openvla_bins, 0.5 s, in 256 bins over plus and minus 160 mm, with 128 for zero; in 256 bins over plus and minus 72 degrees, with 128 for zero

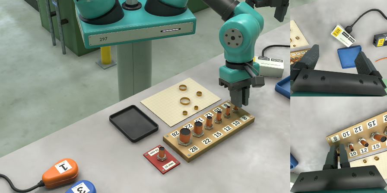R 257 10 1053, 11 90 42, -91 26 -33, 9. L 355 -236 1161, 0 78 62, 97 -16 21, 94. Camera 729, 0 -78 -62

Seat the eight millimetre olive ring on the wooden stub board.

128 130 130 128 128 128 0 128 128 128 128 128 128 255
